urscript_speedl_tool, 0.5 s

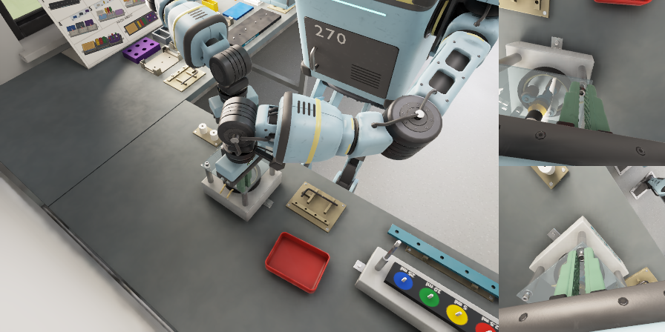R -56 639 593, 0 100 -1, 91 1 41, 9. L -35 639 425, 0 100 0, -64 0 -77, 8. Base. Camera 781, -3 80 60, 100 3 0

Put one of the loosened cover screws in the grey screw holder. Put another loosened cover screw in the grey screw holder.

speedl(in_tool([-0.001, -0.002, -0.034, 0.00, 0.00, 0.07]), a=5) # right
rq_move(255) # right
speedl(in_tool([0.020, -0.032, -0.060, 0.00, 0.00, 0.50]), a=5) # left
rq_move(254) # left
set_base([0.000, 0.000, 0.000])
